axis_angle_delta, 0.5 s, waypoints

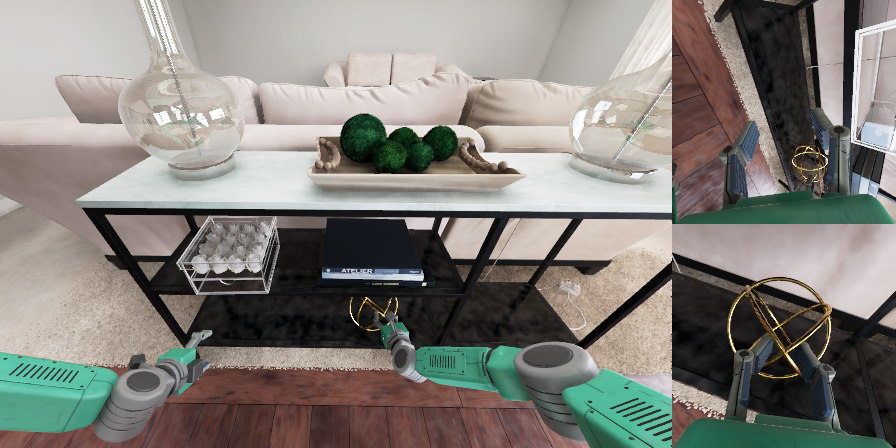R 629 -162 132, 91 17 -37, 18 -98 1, 28. L 436 331 276, 73 -1 -68, 68 -1 73, 65. Base. Head 0 36. Camera 129 2 896, 81 0 -59, 0 -100 0

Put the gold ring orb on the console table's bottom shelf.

right position: -0.1 0.0 -0.2; rotation: 0.76 -0.42 0.49 0.3; gripper: 5.6
left position: 0.0 0.0 0.0; rotation: -0.17 -0.94 -0.31 0.6
base: 0.0 0.0 -0.1
